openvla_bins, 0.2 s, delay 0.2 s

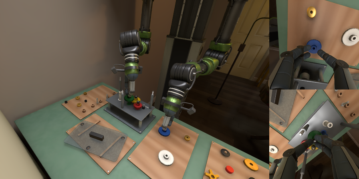R -24 15 584, -10 84 54, -22 -54 81, 3, tips 0 -11 145, 12 9 146, -12 9 146. L 139 156 542, -6 84 54, -49 44 -75, 17, tips 0 18 145, 12 -17 146, -12 -17 146. Base. Camera 459, 6 -85 -53

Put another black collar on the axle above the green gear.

128 128 128 128 128 128 0 128 128 128 128 128 128 128 128 128 128 128 128 128 128 128 36 128 128 128 128 128 128 128 128 128 128 128 128
